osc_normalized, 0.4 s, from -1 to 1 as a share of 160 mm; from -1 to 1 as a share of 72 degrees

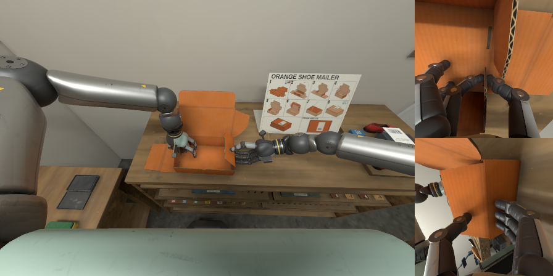R 430 -125 86, 9 89 -44, -2 -44 -90, 44, tips 0 -32 145, 23 29 147, 0 29 147, -23 30 147. L 485 126 19, 5 -1 -100, 5 100 0, 0, tips 0 12 143, 23 -68 146, 0 -6 145, -23 -65 147. Base. Head 0 53. Camera 126 -2 595, 60 0 -80, 0 -100 0

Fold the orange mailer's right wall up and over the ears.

[-0.002, 0.045, -0.025, -0.235, -0.012, 0.015, 0.34, 0.000, 0.000, 0.000, 0.000, 0.000, 0.000, 0.000, 0.000, 0.000, 0.000, -0.016, -0.002, 0.000, 0.000, 0.000, 0.000, 0.000, 0.000, 0.97, 0.000, 0.000, 0.000, 0.000, 0.030, 0.006, 0.000, -0.006, 0.006, 0.000, 0.000, 0.000, 0.000, 0.000, 0.000, 0.000, 0.000]
